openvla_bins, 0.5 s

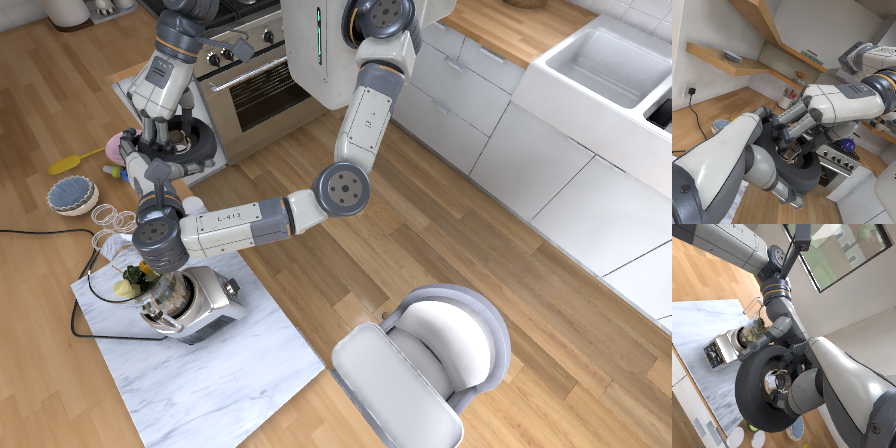R -284 -155 598, -22 46 86, -43 75 -50, 31, tips 16 24 124, 24 69 125, 6 71 124, -10 40 63, -21 39 57. L -281 -134 602, 25 -59 77, 93 37 -2, 96, tips 10 10 122, 21 -130 107, 5 -124 116, -18 -113 115, -31 -125 83. Camera 1825, 1 -51 -86

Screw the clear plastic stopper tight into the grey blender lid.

127 128 130 125 129 127 97 128 123 129 128 131 129 128 131 129 128 128 129 128 128 129 128 128 128 128 128 128 255 128 128 128 128 128 128 128 128 128 128 128 128 128 128 128
